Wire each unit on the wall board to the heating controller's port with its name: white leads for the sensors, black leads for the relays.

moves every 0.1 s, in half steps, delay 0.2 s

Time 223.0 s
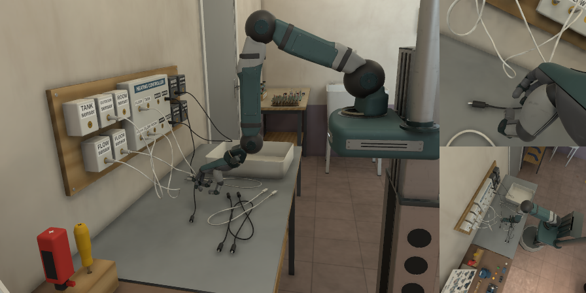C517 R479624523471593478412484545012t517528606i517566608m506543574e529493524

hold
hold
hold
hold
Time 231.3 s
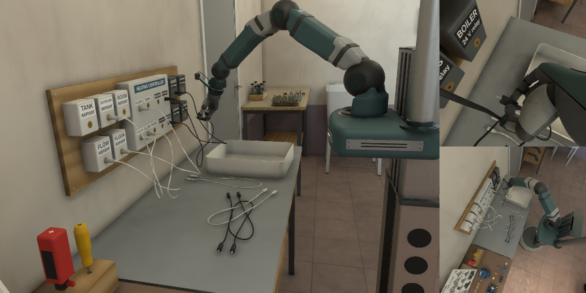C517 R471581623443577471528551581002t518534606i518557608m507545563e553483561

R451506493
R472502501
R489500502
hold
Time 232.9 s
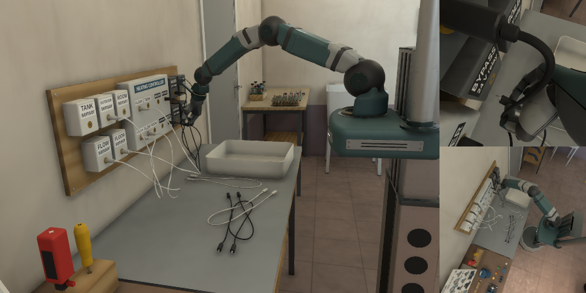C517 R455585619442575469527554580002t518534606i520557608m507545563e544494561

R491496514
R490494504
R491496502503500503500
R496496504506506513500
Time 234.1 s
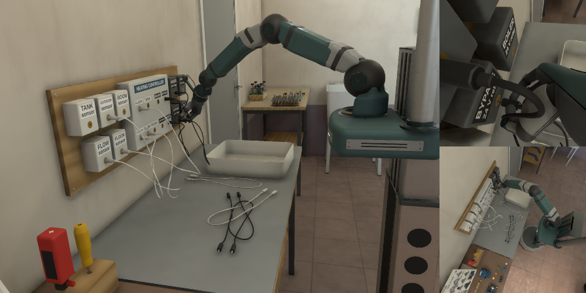C517 R452582627429567480526551582002t517534606i519557608m507545563e546493562

hold
hold
hold
hold
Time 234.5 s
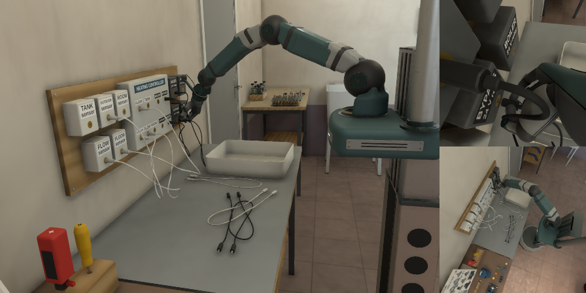C517 R452581627429568480526552582002t517534606i519557608m507545563e545493562

Rt502510495i501489494
R496500498t503518490i503481488m500500501
R492500500t505526482i506475480
R489500502t505527481i507474479
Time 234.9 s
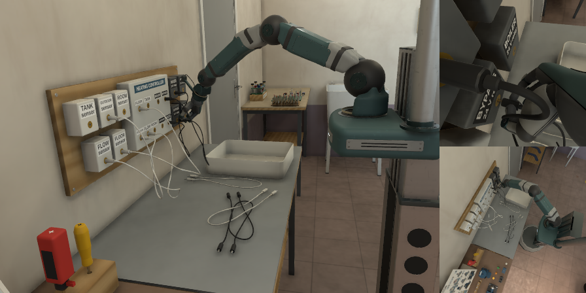C517 R452581627429568480526552582002t517534606i519557609m507545563e545493562

R483500502m500500499
R480498502500498500500
R480498502t505527481i507473478
R481496503
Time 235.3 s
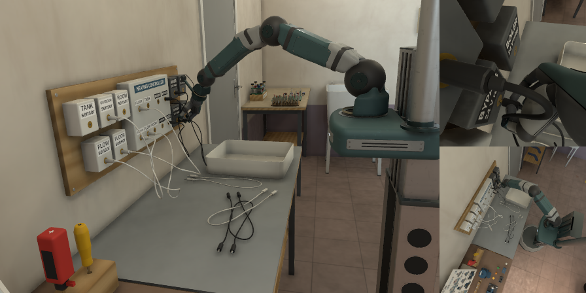C517 R451582627429568480526552581001t516535606i518558609m507545563e545495562

R481498503
R477498505
hold
hold
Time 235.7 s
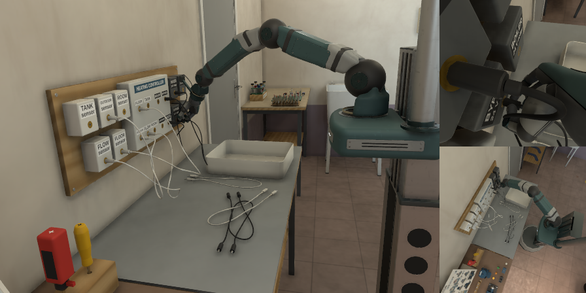C517 R450582627429568479526552581001t515536606i518558609m507545563e544496563

hold
hold
R492500500
R497500497t507526482
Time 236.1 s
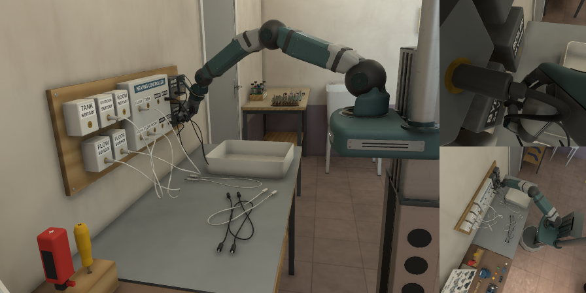C517 R449581627429568479526552581001t514536606i518558609m507545563e544497563

R499500496t506519489i505479484m500500502
R500498494t504507496i502492493m500499507
R514484498499502499500t503493500i499507498m500498508
R534468502499504499500t502491501i499509498m500500506
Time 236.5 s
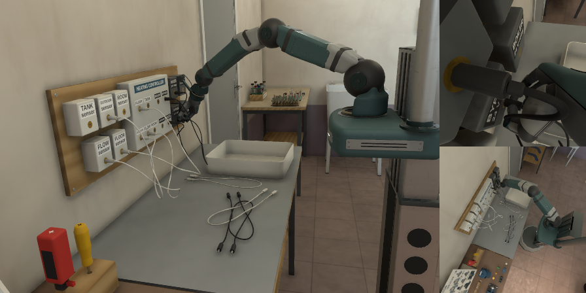C517 R449581627429567480526552582000t514536606i518558610m507545563e544495563

R561460496500504500500t501490501i499509498m500501504
R584464486500504500500t501493501i500504500m500501504
R597470476500502497500t501498500
R605476470503498494500t500501500i500499501
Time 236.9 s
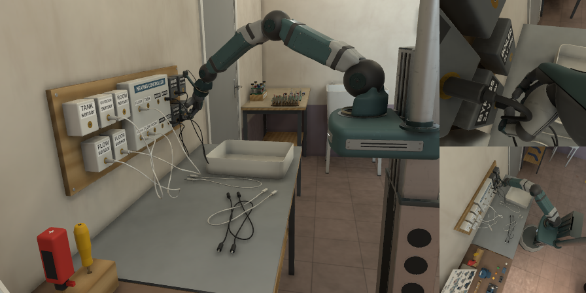C517 R459575627428567482528552581013t517527606i517567607m507544572e552483560

R609482468508486488500
R609488466511474479500
R598500459513462475500t500501500
R579512450515452472500
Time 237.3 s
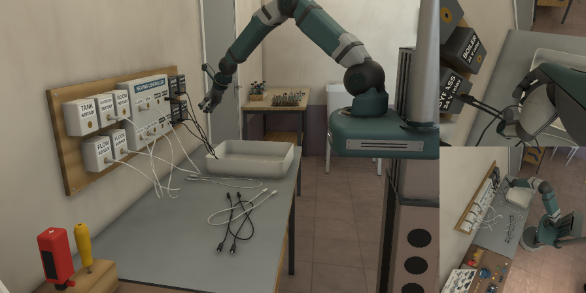C517 R478570621432571482528548583013t518527606i517567608m507544574e561471555

R553524436514446474500
R526532425513444475500
R504540418512444478500
R491544413511444482500
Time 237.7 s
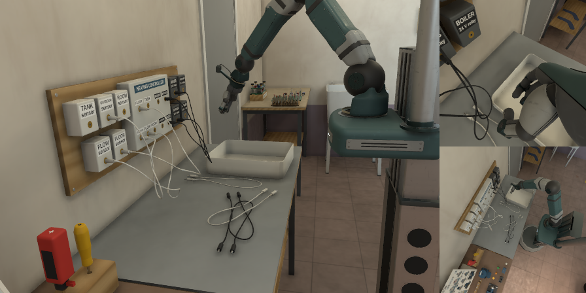C517 R497573610454584472506535594013t518528606i517567608m507544574e570463550

R485546409511444482500
R482544409509442483500
R482544409511442485500
R483544410512442486500
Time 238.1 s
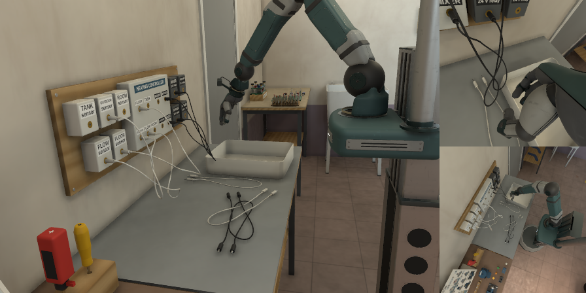C517 R497582592480592466471528591013t518528606i517567608m507544574e566463546

R486544410510444488500
R485542409510444488500
R483542410510442488500
R484542411512442489500
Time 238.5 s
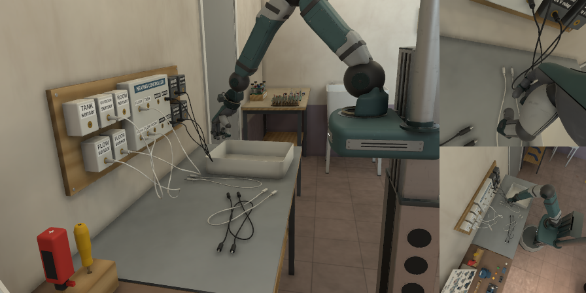C517 R495592573505596471437525573013t518528606i517567608m507544574e560465542

R486542413510442491500
R487542412510442491500
R487542412510444491500
R489540413510444493500
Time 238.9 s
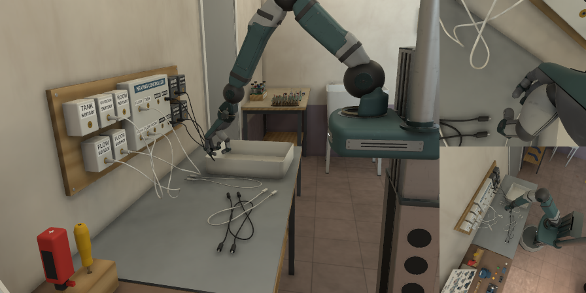C517 R493603553525596488411527537013t518528606i517567608m507544574e550470534

R491536422510448493500
R493530433509456495500
R494522449506468497500
R496516463503478497500
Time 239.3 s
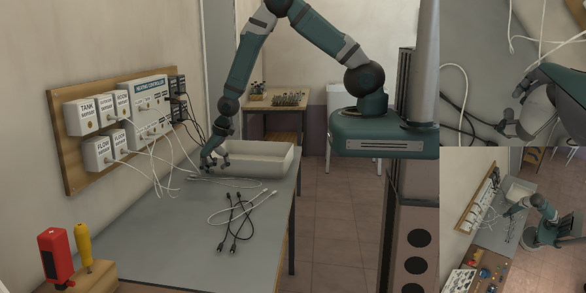C517 R491610539531595505405531506013t518528606i517567608m507544574e544474529

R497508479501488499500
hold
hold
hold
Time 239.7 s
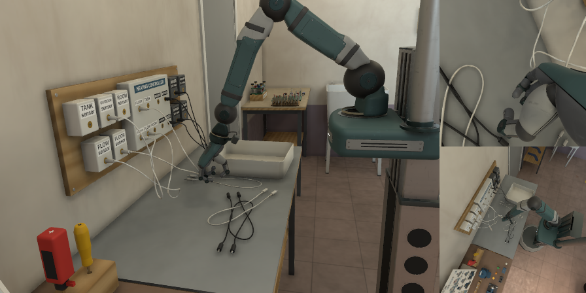C517 R490614531531594514406533489013t518528606i517567608m507544574e541476524

R495520480502492509500
R488540460505482517500t500499500
R483558443507474526500
R482570433510468532500i500501500
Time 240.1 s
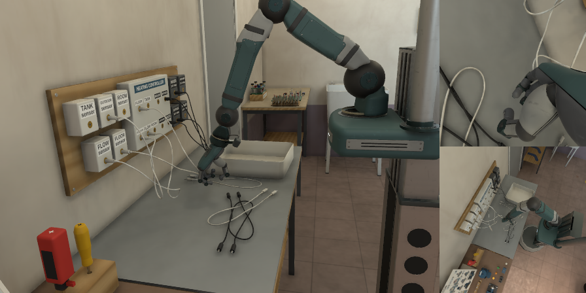C517 R489618527524595518405527483013t518528606i517567608m507544574e538479522

R482574427510468534500
R481572428508470533500
R486564443506478527500
R492556461503486519500
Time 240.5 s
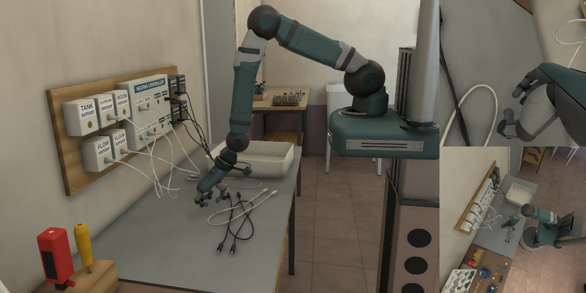C517 R484631515500597526407509465014t517527606i517567608m507544574e531489516

R495544480
R498532491500498503500t500505500i500495500
R500516497
Ri500495500
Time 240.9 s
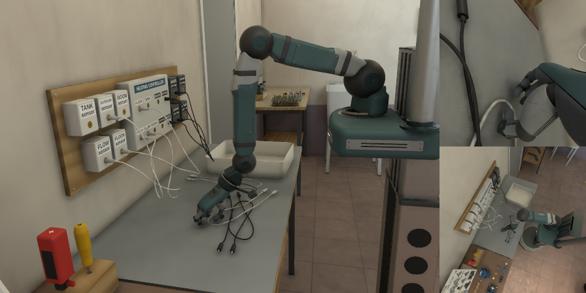C517 R482642508487595528410500457014t517527606i517567608m507544574e525503510

Ri500496501
Ri500496501
Rt500501500i500496501
R504506502t500502500i500496501
Rt500503500i500496501
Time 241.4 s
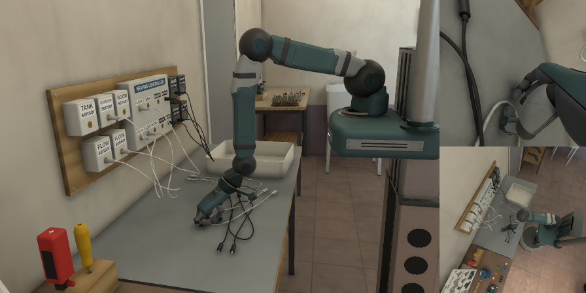C517 R481643507486595527410499457005t517532606i518561607m507544574e524504510

Rt500504500i500496501
Ri500496501
Rt500503500i500496501
Ri500496501
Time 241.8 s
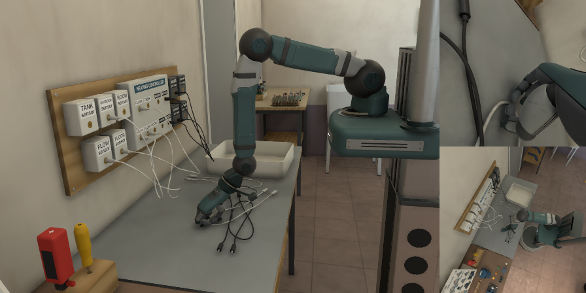C517 R481643507486595527410499457001t517535606i518558607m507544574e524504510

Rt501502500i500501500
Rt501503500
Rt500504500
hold
Rt500503500i500501501
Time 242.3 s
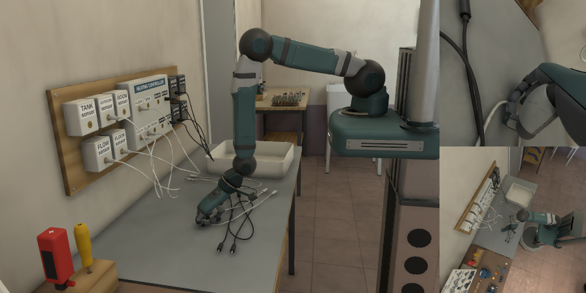C517 R482643507486595527410500457000t517539606i519556607m507544574e524504510

Rt501503500
hold
Rt500503500
hold
Rt500503500
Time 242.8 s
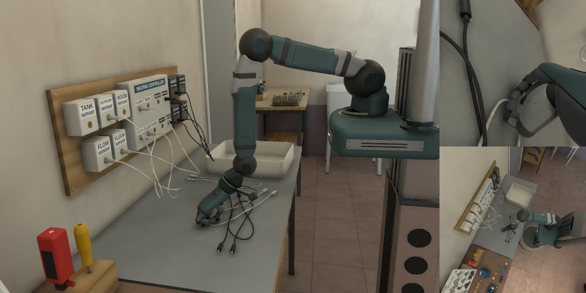C517 R482643507486595527410499457000t517542606i519556607m507544574e524504510

Rt500503500
Ri500501501
Rt501500499i500500501
Rt501502498i500497499m500499498
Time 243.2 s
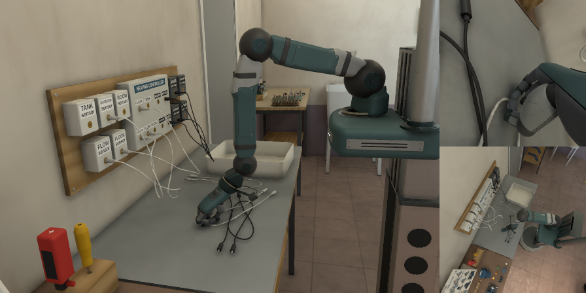C517 R482643507486595527410499457000t517543606i519557607m507544574e524504510

Rt502505497i501494498m500500497
Rt501507496
Ri501495498m500500497
Rm500500497
Rm500500497
Rm500500497
Rm500500497
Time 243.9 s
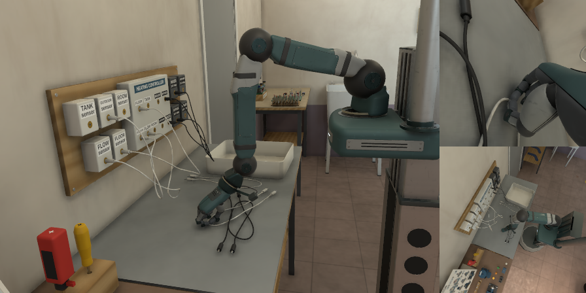C517 R482643507486595527410499457000t517543606i519556607m507544569e524504509

R501500504m500500497
R501478504m500500497
R501450507499502499500m500500497
R507418510494510497500t501504497i500496498
R512398513489518497500t501503498i500498499m500501498
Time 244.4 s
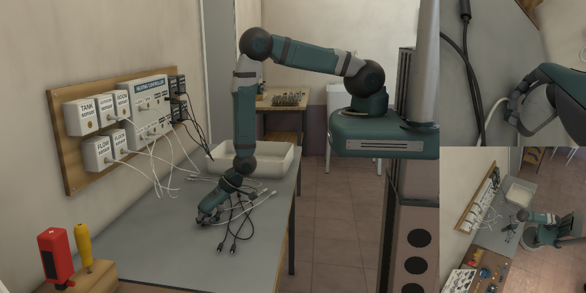C517 R482640508487595527410500457000t517543606i519557607m507544565e526499510

R512388513485522495500m500501500
R512386516485524495500t501504498i501497499
R513386518485524495500t501505497i501496498
R515388516485526495500
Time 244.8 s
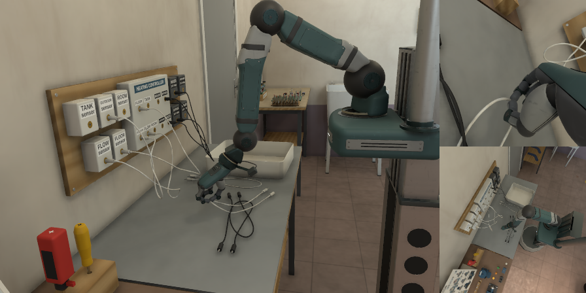C517 R484618510492598520405499469000t517543606i519557607m507545563e539478513

R515388516483528496500t501506496i500495497m500500499
R516390518483528496500i501494497
R519392521482530498500t501507496
R520394522480532499500
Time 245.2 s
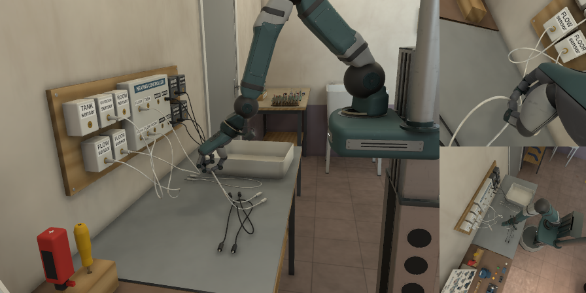C517 R488593513498600509401499489000t517543606i519556607m507545563e559460515

R520398522480532499500
R519400521482532501500
R516402518484526501500
R513404515487520501500
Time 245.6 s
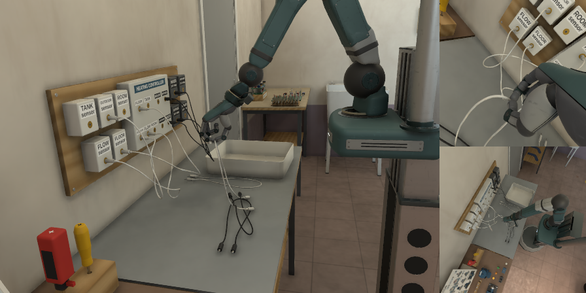C517 R492571516498600495401499513000t517543606i519556607m507545563e581450516

R509406510492514500500
R504410507494508500500
R501412504497504500500
R500416503
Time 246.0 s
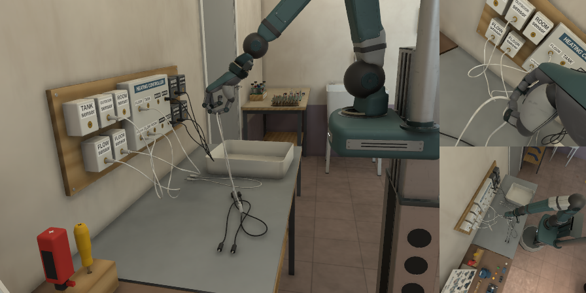C517 R495552518496599487403500526000t517543606i519556607m507545563e596448515

R500434500
R500454500
R499476499
hold
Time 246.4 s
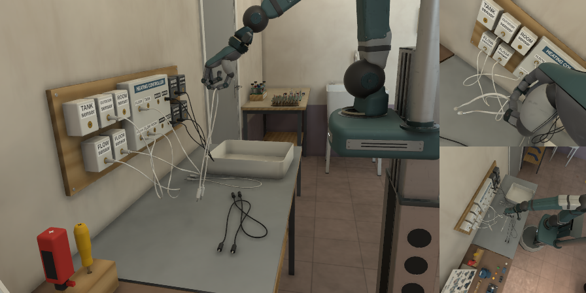C517 R495535519496599486404500528000t517543606i519556607m507545563e606447514

R500500500
Rt501505497i500496498
Rt501503498i500498499
Rm500500501
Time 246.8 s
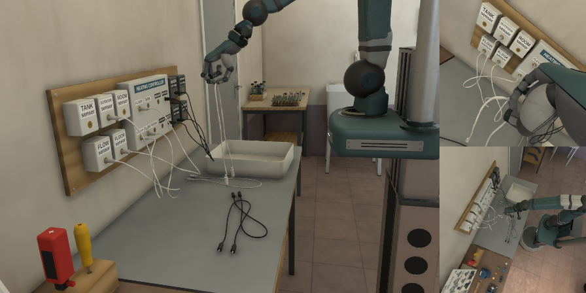C517 R495532519496599486404500528000t517543606i519556607m507545563e607447514

Rm500500502
hold
hold
hold
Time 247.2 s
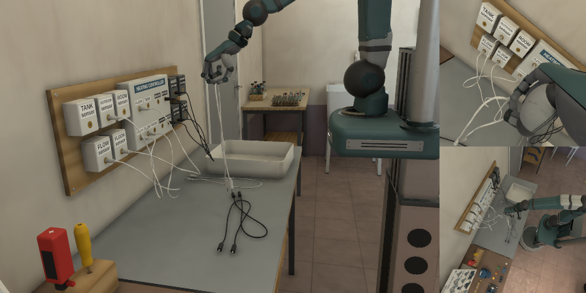C517 R495532519496599486404500528000t517543606i519557607m507545564e607447514

hold
Rm500499501
hold
R499500499500498500500
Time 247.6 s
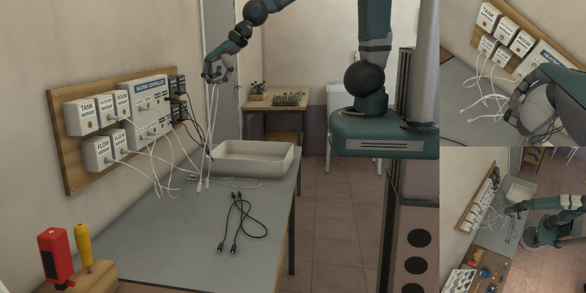C517 R495532519496599486404500528000t517543606i519557607m507545565e607447514

R485506484506490500500
R471514465510478499500
R456524446514466498500
R447528432517460501500
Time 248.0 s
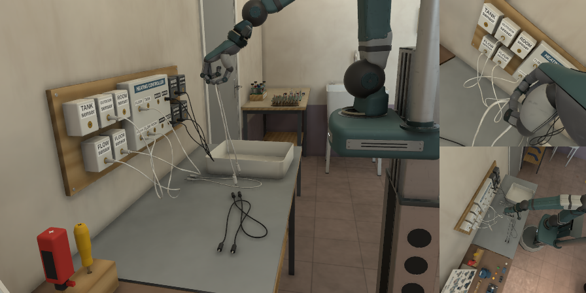C517 R494532518496599487403500525000t517543606i519557607m507544565e606447515

R444530427518458502500
R444530424518456502500t501504498i501497499m500501499
R444534424518458502500t501505497i501496498m500501498
R445538428518460502500i501495498
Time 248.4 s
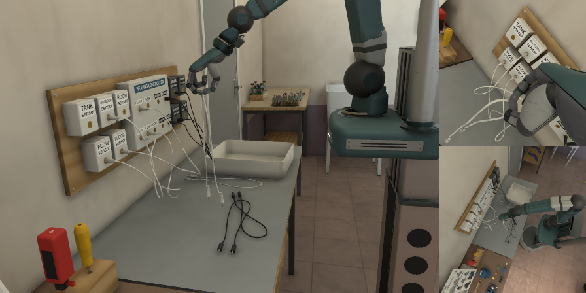C517 R483538505499600499400499497000t517543606i519557607m507544565e592448514

R457554453515470505500t501506496i501494497
R474570483511480503500t501507496m500500499
R494576514507494502500
R505572536501504501500t501506496
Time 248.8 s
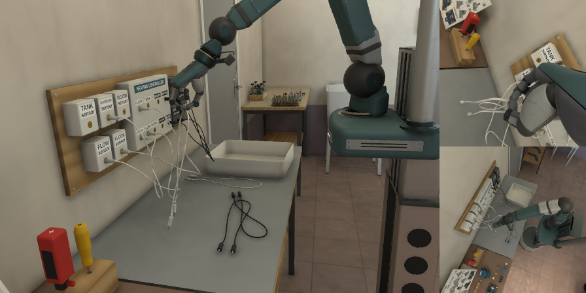C517 R472547493496599512405500469000t517543606i519556608m507545564e577452511

R513572550500510503500t501504498i500497498
R516572559500512500500t500502499
R517572566500514500500i500498499m500500501
R518572573500516500500t500501499m500500502
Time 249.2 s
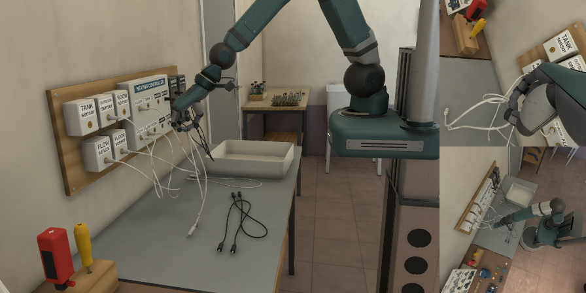C517 R472564499495599515405500469000t518545605i519556607m507545563e569455511

R522572583500518500500t501502499i501497499m500500501
R524570589500520500500t501503498i501496498
R524570592500520500500t501504498m500500499
R522572593501520501500t501505497i501495497
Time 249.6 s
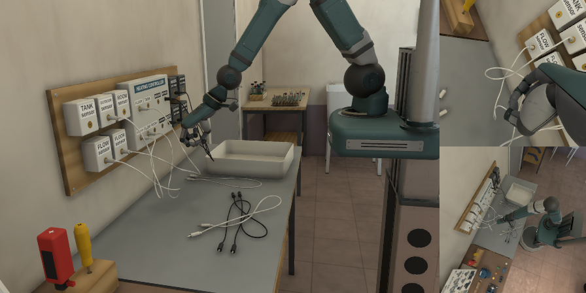C517 R476579514497599515402500481000t518545605i519556608m507545564e561459515

R524574589501520501500t501506497i501494497
R523576585500518500500t501504498i501496498m500500498
R519580577501516499500t500501500i499499499
R517586569500514500500t500499500i499500500m500500501
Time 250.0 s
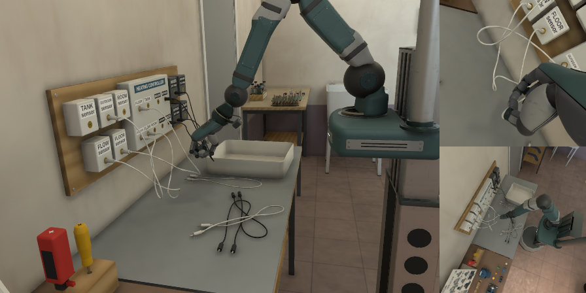C517 R482597535500599515400500498000t518545605i519555607m507545563e550468525

R514592557501514501500m500499504
R513594547501510501500
R511590539500508500500m500499504
R508584533500508500500t500501500
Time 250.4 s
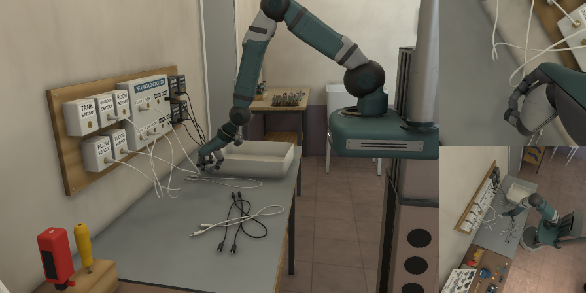C517 R485616548501599515400500508000t518544605i519556608m507544565e538482535

R506566524t501503498i501497498
R505546514501502501500t501507497i501494497m500501499
R504522507t501503499i501497498m500500497
R501506504t500500501i500500499m500501497
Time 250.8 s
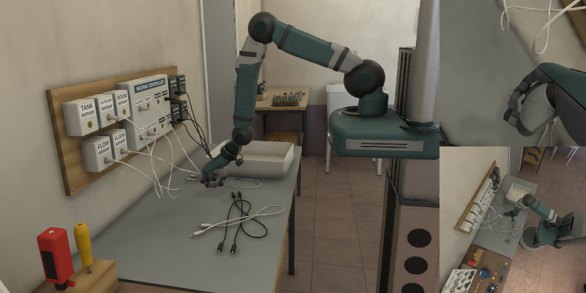C517 R487632554503599515401501513000t518544605i519556608m507543567e533493539

Rm499500500
Ri500499500
Ri500499500m500500502
Rt500493506i498506508m500500502
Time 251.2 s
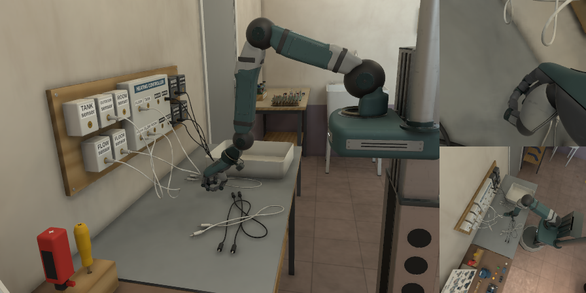C517 R487635555502599516401500513000t518544606i519557608m506544566e532496541

Rt498468519i496528518m500501504
Rt495452518i495543516m500501504
Rt499455510i499541506m500500506
Ri501523498
Rt501487498m500499504
